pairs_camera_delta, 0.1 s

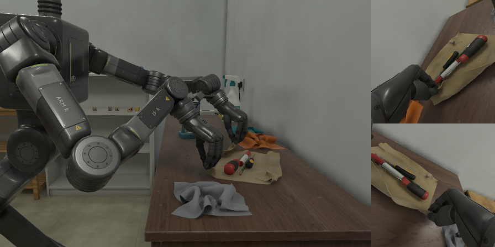R 67 110 844, 1 97 23, 94 7 -32, 0, tips 15 37 125, 20 52 126, 4 49 126, -13 47 122, -27 49 109. L 177 59 1060, 8 98 21, -85 -5 53, 0, tips 14 -41 125, 20 -50 126, 4 -51 126, -13 -47 122, -28 -49 109. Base. Camera 1108, 1 -98 -18

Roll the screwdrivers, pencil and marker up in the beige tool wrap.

R: position x=+10 y=-7 z=-4 grip=+1 thumb thumb_x=+2 thumb_y=+23 thumb_z=-10 index index_x=-1 index_y=-15 index_z=-6 middle middle_x=+1 middle_y=-7 middle_z=-4 ring ring_x=+0 ring_y=+1 ring_z=+0 little little_x=-1 little_y=+0 little_z=+0 | L: position x=+6 y=-7 z=+8 rotation rx=-0.5 ry=-4.8 rz=+0.9 thumb thumb_x=+3 thumb_y=-23 thumb_z=-9 index index_x=-1 index_y=+13 index_z=-5 middle middle_x=+0 middle_y=+8 middle_z=-4 ring ring_x=+0 ring_y=+0 ring_z=+0 little little_x=+0 little_y=-1 little_z=+0 | base forward=+0 left=+0 turn_left=+0.0
